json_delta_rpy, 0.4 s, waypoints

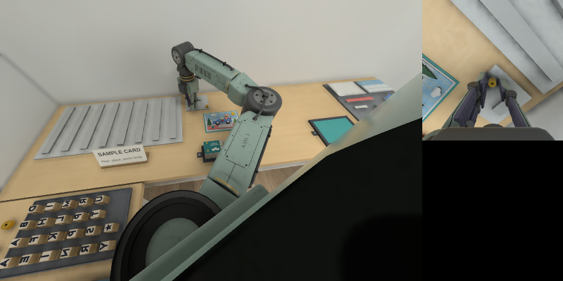R 748 -267 826, 0 0 -100, 95 31 0, 24. Base. Head -33 55. Camera 216 -39 1324, 47 -31 -82, -55 -83 0

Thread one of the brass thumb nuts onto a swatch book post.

{"arm": {"position": {"x": 0.1, "y": -0.2, "z": 0.3}, "grip": 0.07}, "base": {"forward": 0.5, "left": -0.2, "turn_left": 0.0}}
